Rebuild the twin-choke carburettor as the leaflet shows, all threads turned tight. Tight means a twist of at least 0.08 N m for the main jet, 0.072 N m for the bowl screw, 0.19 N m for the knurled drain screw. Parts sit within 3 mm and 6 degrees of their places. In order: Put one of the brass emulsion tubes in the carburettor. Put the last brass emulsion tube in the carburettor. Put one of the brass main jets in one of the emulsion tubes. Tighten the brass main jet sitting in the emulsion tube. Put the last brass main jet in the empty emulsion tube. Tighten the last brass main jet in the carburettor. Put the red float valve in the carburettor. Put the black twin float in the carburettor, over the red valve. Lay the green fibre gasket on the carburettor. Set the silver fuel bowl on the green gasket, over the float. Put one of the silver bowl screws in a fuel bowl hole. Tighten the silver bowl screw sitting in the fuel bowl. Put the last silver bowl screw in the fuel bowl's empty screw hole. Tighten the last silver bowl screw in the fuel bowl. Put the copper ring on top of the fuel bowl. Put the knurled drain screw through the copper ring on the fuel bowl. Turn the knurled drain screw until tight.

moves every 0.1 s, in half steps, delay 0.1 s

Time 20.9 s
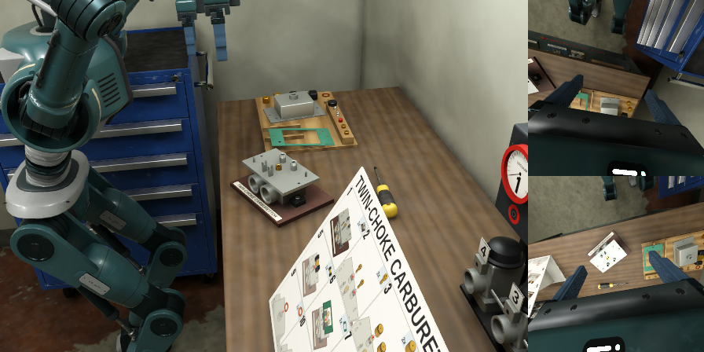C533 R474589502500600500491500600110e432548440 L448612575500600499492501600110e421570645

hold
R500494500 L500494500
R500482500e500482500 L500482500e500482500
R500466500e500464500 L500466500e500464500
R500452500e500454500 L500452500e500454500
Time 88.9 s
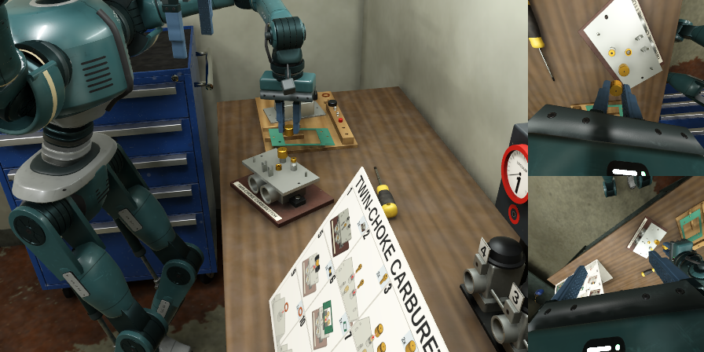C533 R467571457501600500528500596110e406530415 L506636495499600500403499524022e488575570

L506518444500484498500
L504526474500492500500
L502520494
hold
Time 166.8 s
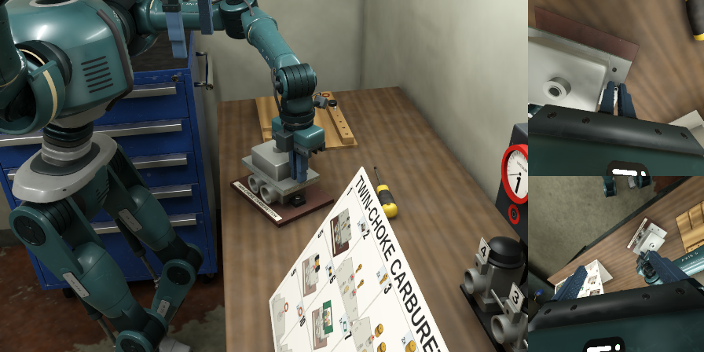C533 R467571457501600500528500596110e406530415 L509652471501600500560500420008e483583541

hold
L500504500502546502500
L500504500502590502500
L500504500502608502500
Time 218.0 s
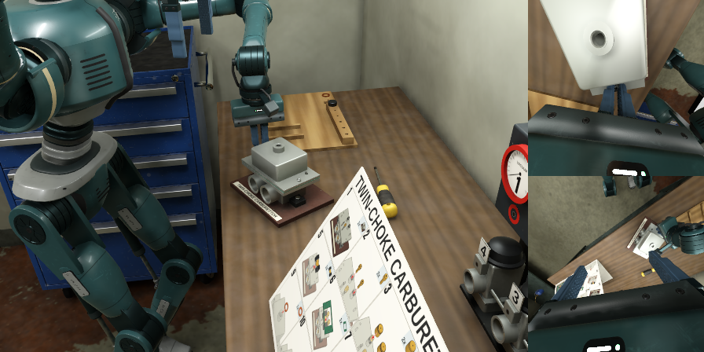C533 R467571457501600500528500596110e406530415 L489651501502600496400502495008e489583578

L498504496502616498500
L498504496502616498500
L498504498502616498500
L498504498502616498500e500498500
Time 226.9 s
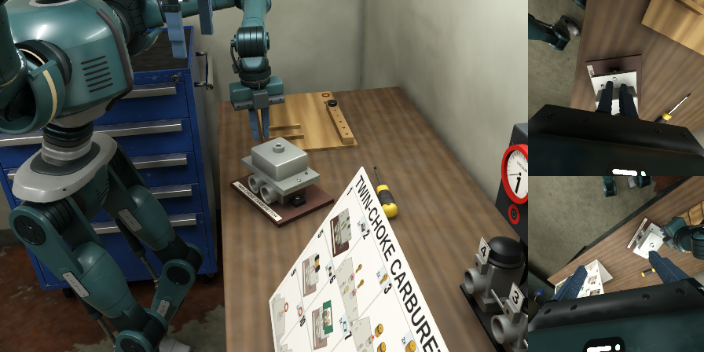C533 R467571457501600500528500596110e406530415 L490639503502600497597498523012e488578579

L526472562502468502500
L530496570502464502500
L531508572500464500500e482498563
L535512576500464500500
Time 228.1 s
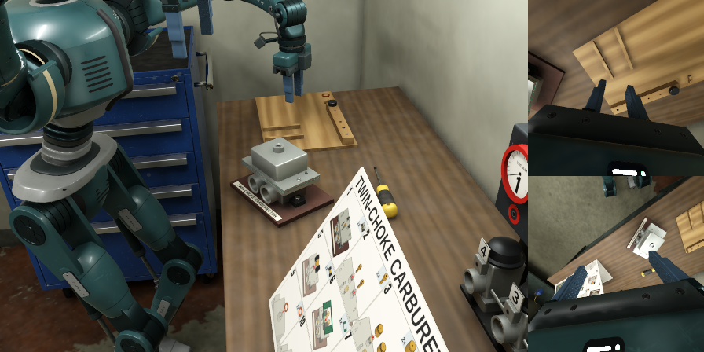C533 R467571457501600500528500596110e406530415 L515642557502600499552500585035e471580620

L540518591500464500500
L540520591502464502500
L540520589502464500500
L540520591500464500500
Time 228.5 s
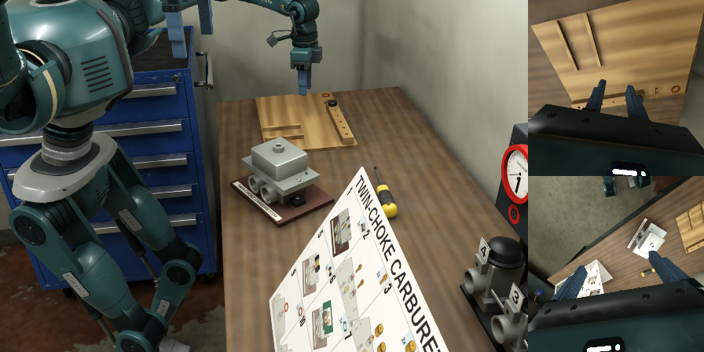C533 R467571457501600500528500596110e406530415 L523646574501600500531500595035e467582624

L540520591500464500500
L540518591500464500500
L540520591502464500500
L540520589500464500500e506502494
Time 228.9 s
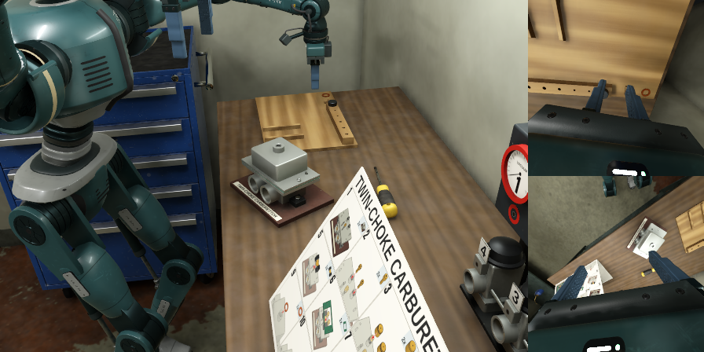C533 R467571457501600500528500596110e406530415 L533651596501600500501500600035e465585627

L538522587500464500500
L535530578500468500500
L526540562502476500500
L516540533502488498500
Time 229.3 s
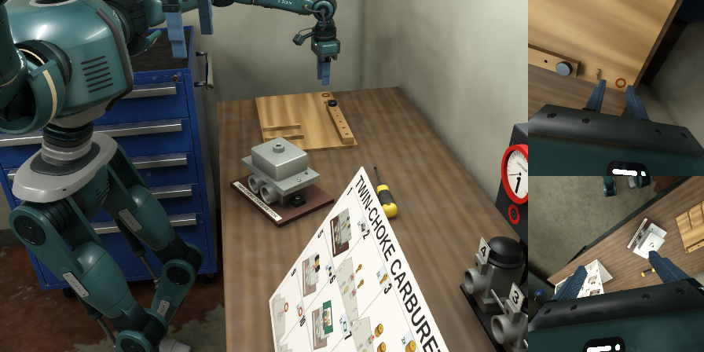C533 R467571457501600500528500596110e406530415 L540656611500600500479500598035e467586625

L507536512500496498500
L502522500500498500500
hold
hold
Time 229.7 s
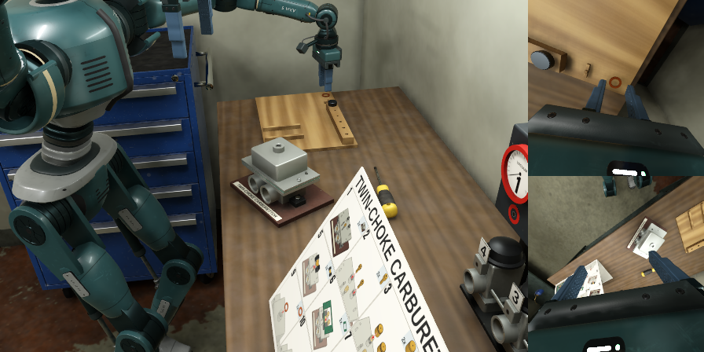C533 R467571457501600500528500596110e406530415 L541663614500600500475500597035e469589623

hold
hold
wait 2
L502514502
L504530502
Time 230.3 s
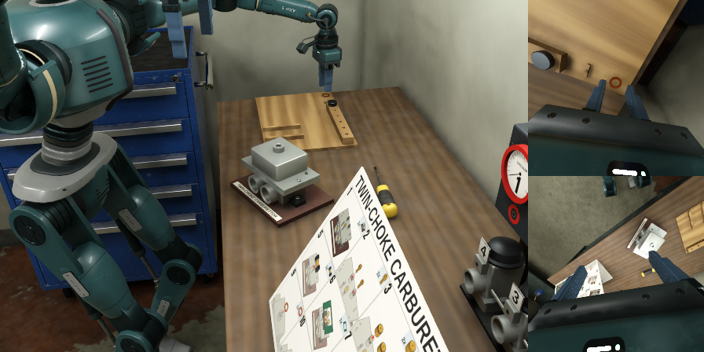C533 R467571457501600500528500596110e406530415 L541663614500600500475500597035e469589623

L504532500
L504522498
L500512500
hold
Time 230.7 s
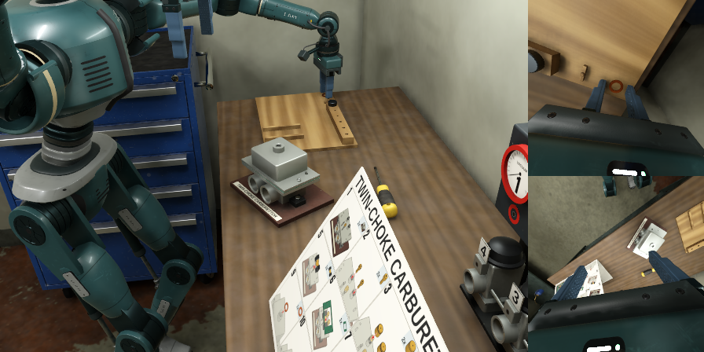C533 R467571457501600500528500596110e406530415 L542668614500600500475500597035e470592621

hold
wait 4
L500502500500500500496
hold
hold
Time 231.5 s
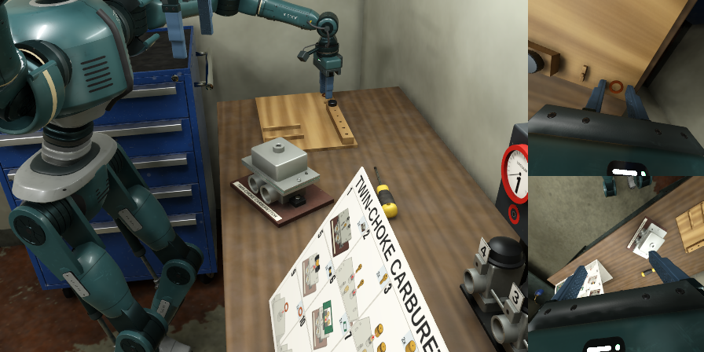C533 R467571457501600500528500596110e406530415 L542669614500600500475501597032e470592622

L500500502502500500496
hold
L500502502500500500496
hold
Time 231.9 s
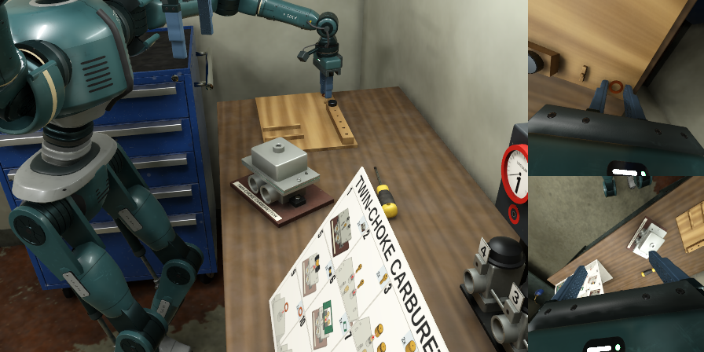C533 R467571457501600500528500596110e406530415 L542668614500600500475500597025e470592622

L500502500500500500496
hold
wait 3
L500472498
L498444494
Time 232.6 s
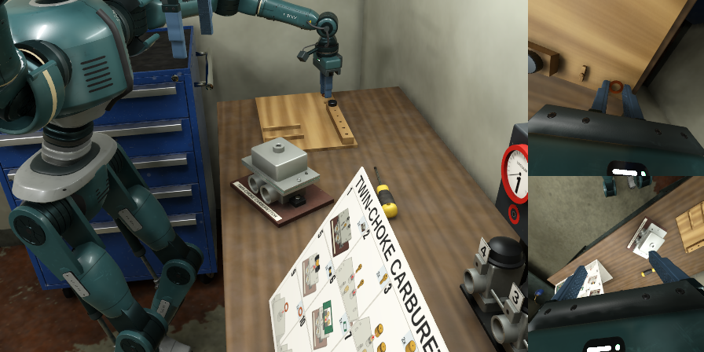C533 R467571457501600500528500596110e406530415 L542669614500600500475500597024e470592622

L490428469
L480432441
L473448416
L470468404500500502500e500478498
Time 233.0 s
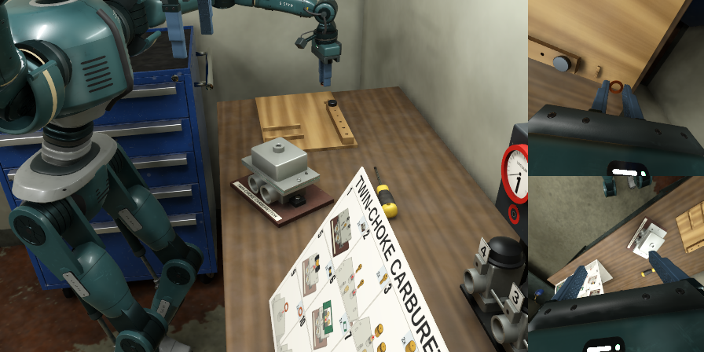C533 R467571457500600500528500596110e406530415 L540655608501600500475500597024e467587625

L469478396
L469480398
L467482398
L467480396
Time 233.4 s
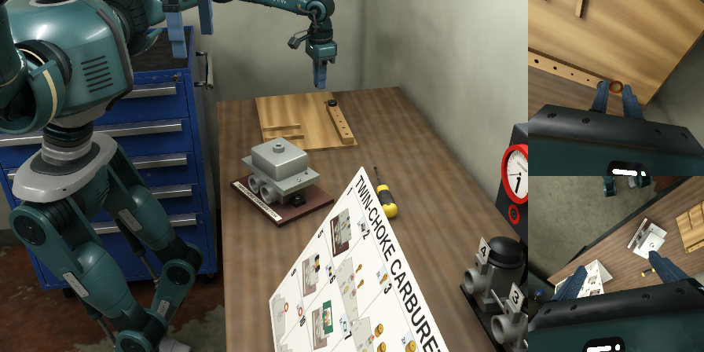C533 R467571457500600500528500596110e406530415 L533649587500600500475500597024e468583624

L467480396
L469480398
L469480396e529484460
L469482398e531484454
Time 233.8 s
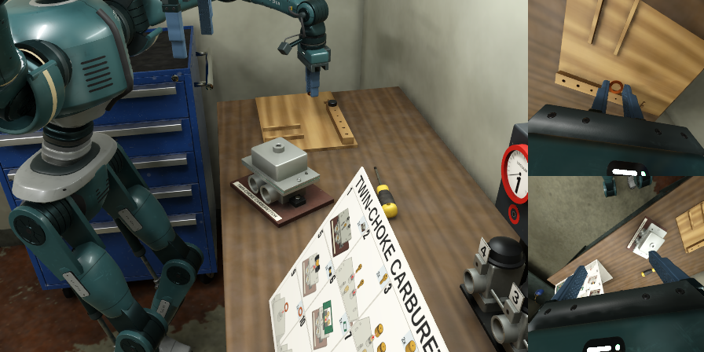C533 R467571457500600500528500596110e406530415 L525645564500600500475500597024e473581618

L469482398500500500500e531482448
L467480398
L467480398
L469480398
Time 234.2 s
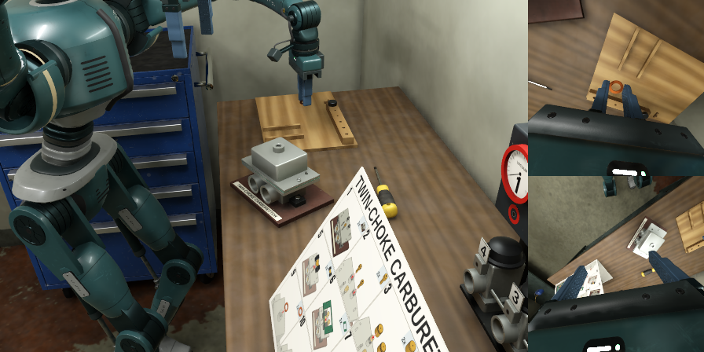C533 R467571457501600500528500596110e406530415 L518641542500600500475500597024e480578607

L469480398
L467482396
L467482396500500498500
L467482396e516486413
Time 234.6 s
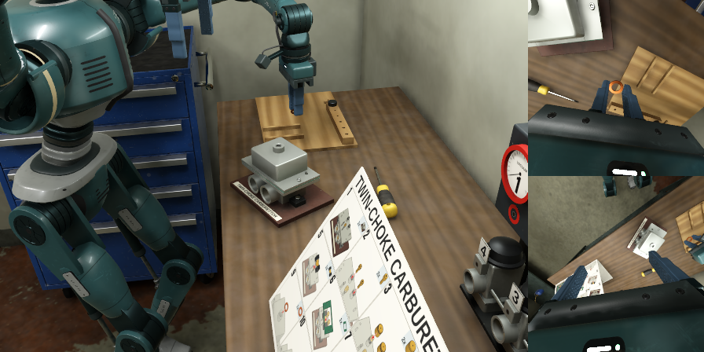C533 R467571457500600500528500596110e406530415 L511637521499600500475500597024e486575591

L467484396e510484410
L469488398498500500500e504486412
L470494404e499494416
L475502418
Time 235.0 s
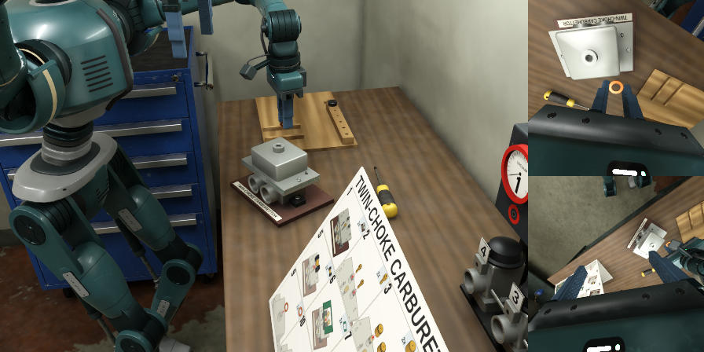C533 R467571457501600500528500596110e406530415 L503634498500600500475499597024e488572572

L483516449
L494526476
L498522494
hold
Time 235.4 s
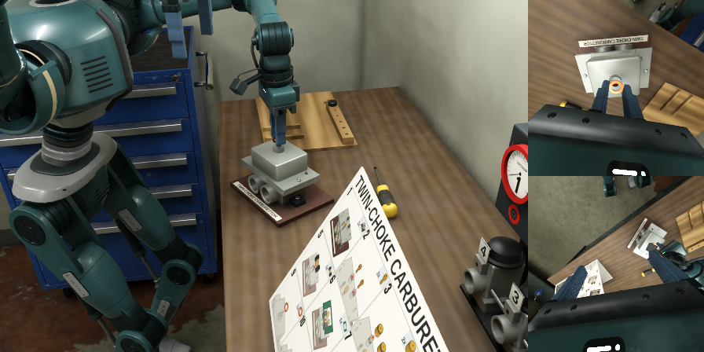C533 R467571457501600500528500596110e406530415 L499636486500600500475500597024e488574561

hold
hold
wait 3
L502502500
L502504500
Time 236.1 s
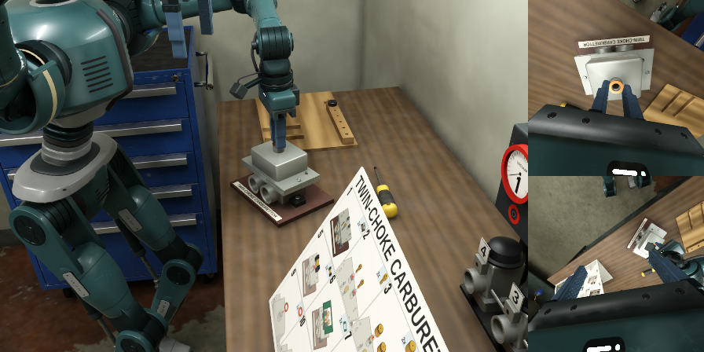C533 R467571457501600500528500596110e406530415 L499637486500600500475500597024e488575561

L502506500
L500506500
hold
hold
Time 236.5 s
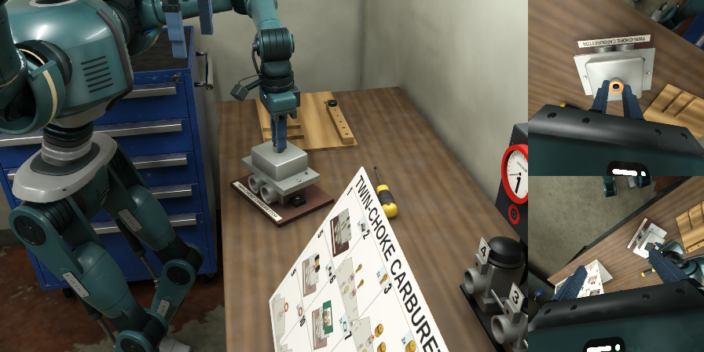C533 R467571457501600500528500596110e406530415 L500638486500600500475500597024e488575560

L500504500500500500510
L500504500500500500508
hold
hold
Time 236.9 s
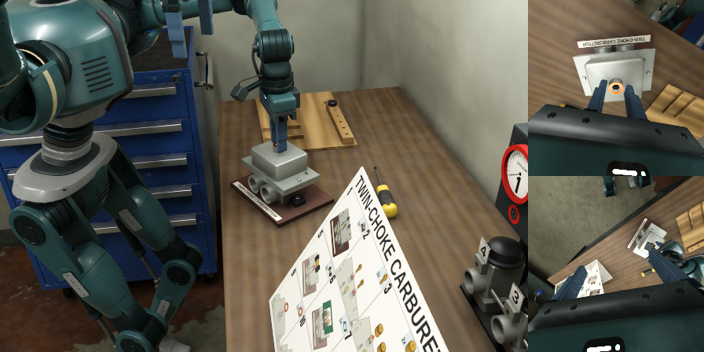C533 R467571457500600500528500596110e406530415 L499639486500600500475500597032e488575560

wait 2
L500498500500536500500
L500498500500572500500
L500500500500586500500
L500502500502586500500
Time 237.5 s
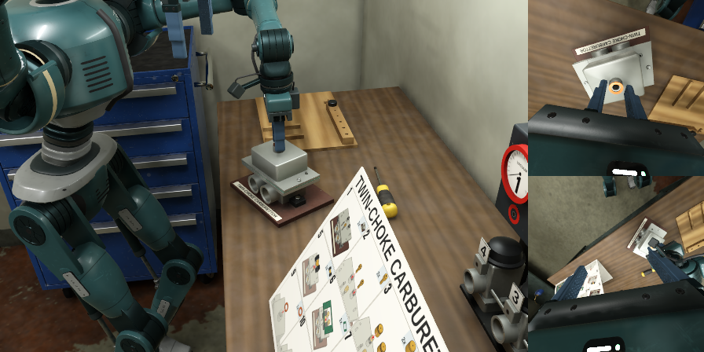C533 R467571457501600500528500596110e406530415 L499639486500600500501500600032e488576561

L500500500502586502500
L500500500500580502500
L500502500500552500500
L498504500
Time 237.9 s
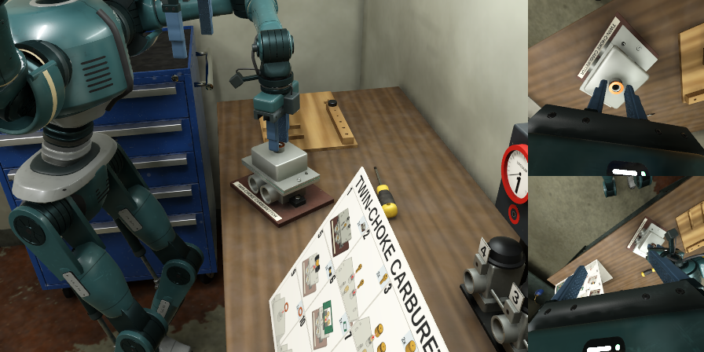C533 R467571457501600500528500596110e406530415 L500639486500600500558500581032e488578561

hold
hold
hold
L500500500500500500496
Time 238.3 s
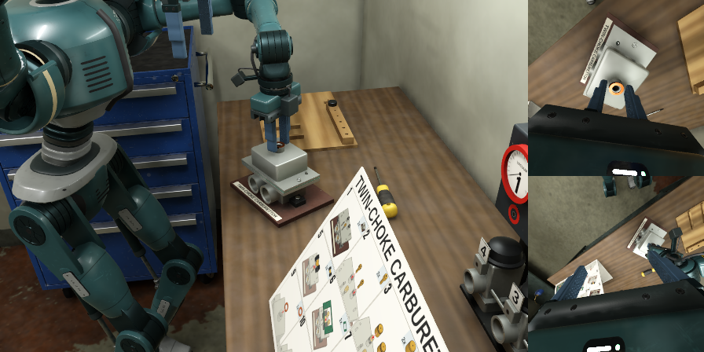C533 R467571457501600500528500596110e406530415 L499639486500600500566500576032e488578561

hold
L500500500500500500496
hold
L500500500500500500496
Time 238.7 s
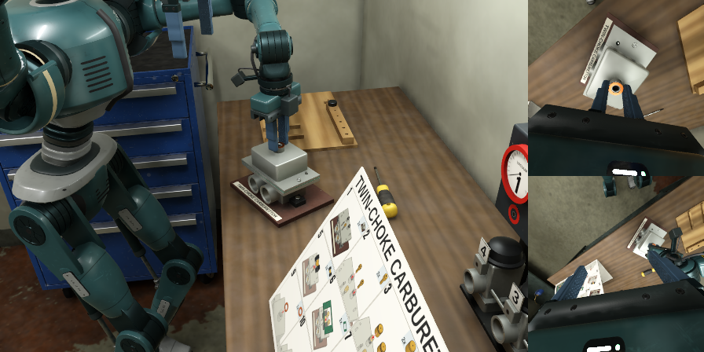C533 R467571457501600500528500596110e406530415 L499639486500600500566500575024e488578561

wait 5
L500500500500500500510
L500500500500500500508
hold
hold
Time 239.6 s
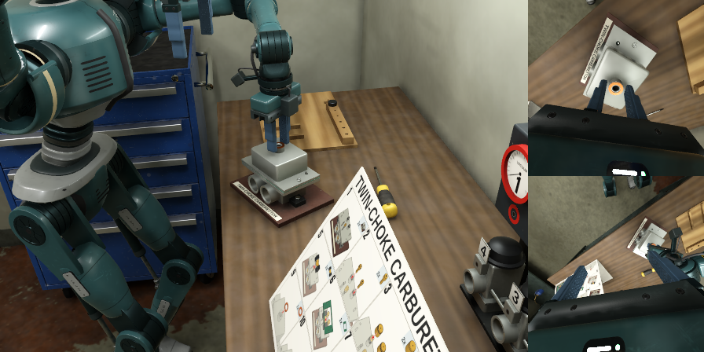C533 R467571457501600500528500596110e406530415 L499639486500600500566500575032e488578561

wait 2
L500472502
L503448508500496500500
L516446537500486500500
L530464568500474500500
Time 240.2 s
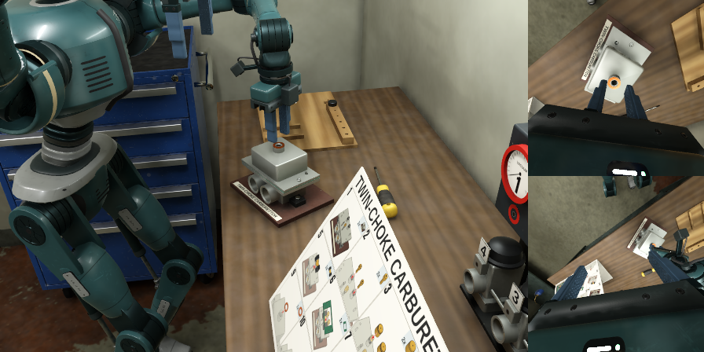C533 R467571457501600500528500596110e406530415 L500632487500600500564500577032e488576561

L538490589500466500500e499486580
L540510595500464500500
L542520597500464500500
L540522595500464500508
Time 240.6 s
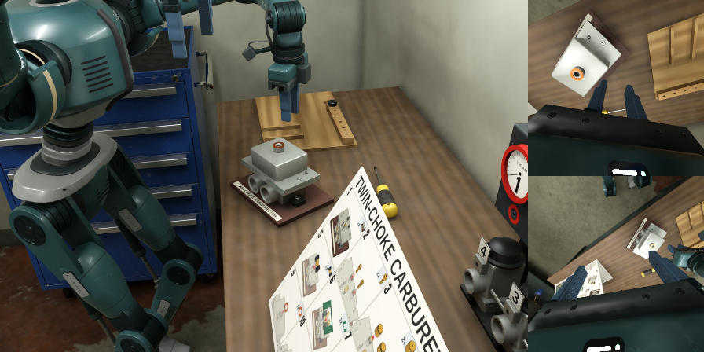C533 R467571457501600500528500596110e406530415 L508631506500600500543500590032e488573577

L542524597500462500500
L540524595500464500500
L542526597500464500500
L540524595500464500500
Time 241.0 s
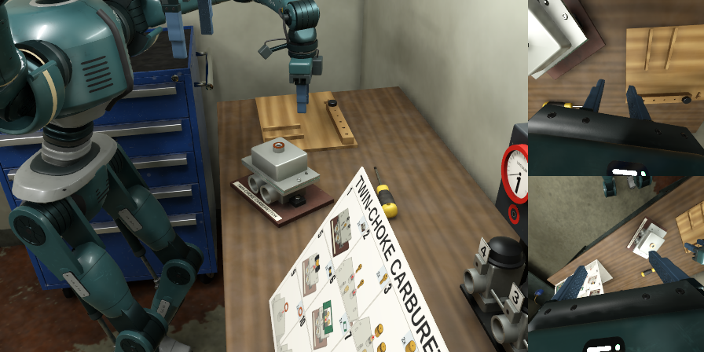C533 R467571457501600500528500596110e406530415 L517636527500600500517500599040e485576593

L540524595502464500500
L540524595502464500500e479506547
L540524595500464500500
L542522595500466500500
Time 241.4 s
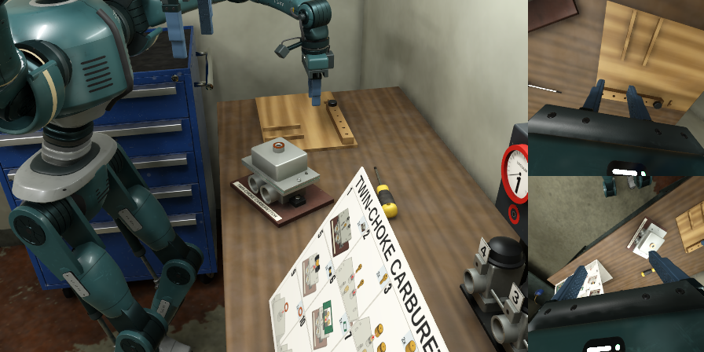C533 R467571457501600500528500596110e406530415 L526641547500600500490500599040e481579605

L540524597500466500500
L540524593500464500500
L540524595500464500500
L540524593500466500500
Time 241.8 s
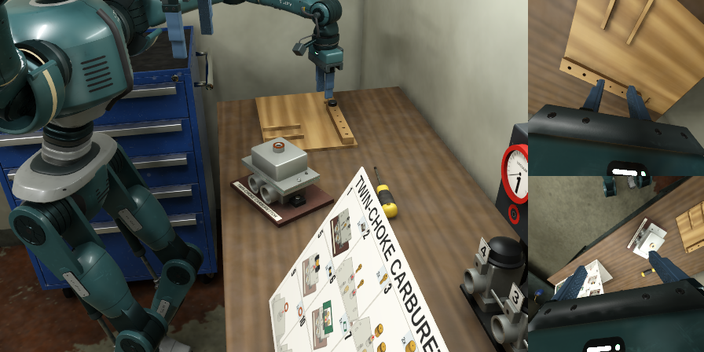C533 R467571457501600500528500596110e406530415 L535646568500600500464500593040e476582613

L537528585500468498500
L528532568502474498500
L517534543502484500500
L509532519500492500500
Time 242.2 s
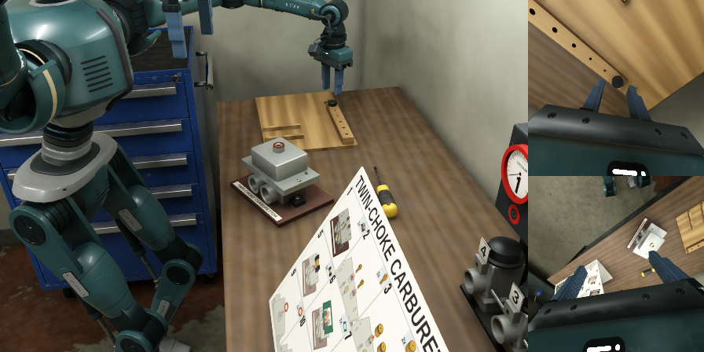C533 R467571457501600500528500596110e406530415 L543653584500600500445500583040e475586616

L504520504
hold
hold
hold
hold
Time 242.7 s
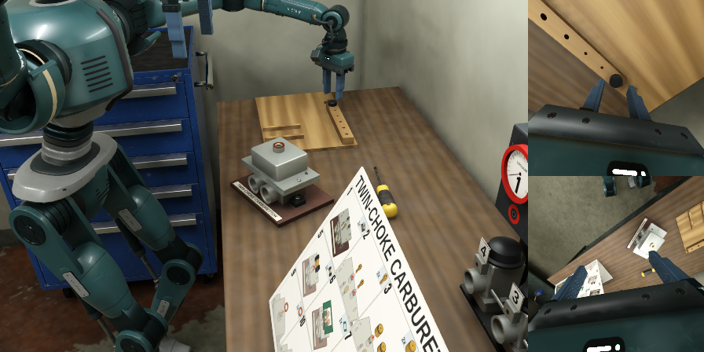C533 R467571457501600500528500596110e406530415 L543656585500600500443500582040e475587615

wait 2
L498514498
L498526498
L498532498
L500524500e502500496
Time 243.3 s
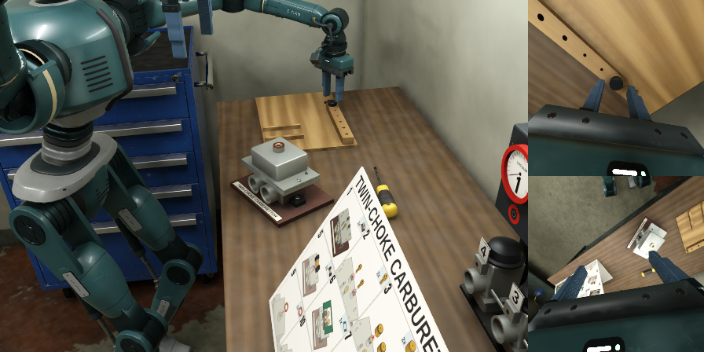C533 R467571457501600500528500596110e406530415 L543659585500600500443500582040e475588615

L500514500e500498498
hold
hold
hold
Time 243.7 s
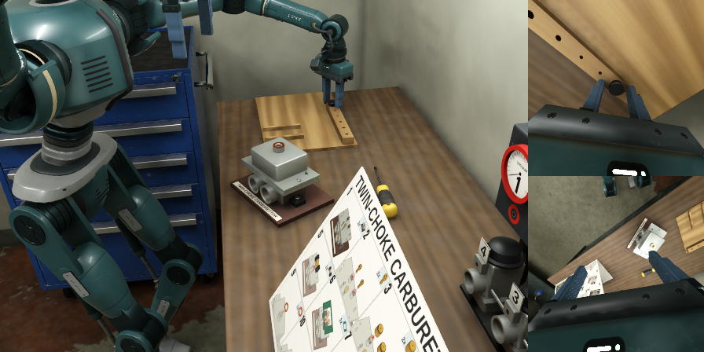C533 R467571457500600500528500596110e406530415 L543663585500600500443500582040e476589615

hold
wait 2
L500500500502500500460
hold
hold
